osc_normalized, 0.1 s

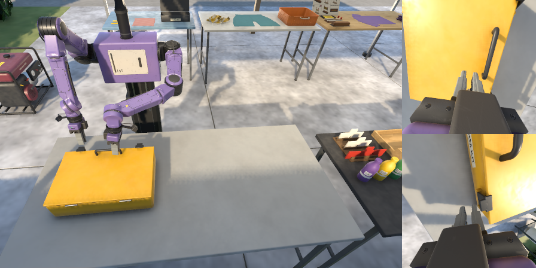R 459 -261 126, 25 -1 -97, 97 -2 25, 15. L 591 -55 177, 14 -16 -98, -99 2 -14, 15. Base. Camera 1343 247 999, -71 11 -70, 12 99 3

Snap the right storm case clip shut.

[-0.020, 0.000, 0.027, 0.000, 0.000, 0.000, 0.44, -0.055, 0.073, 0.022, 0.000, 0.000, 0.000, 0.45, 0.000, 0.000, 0.000]
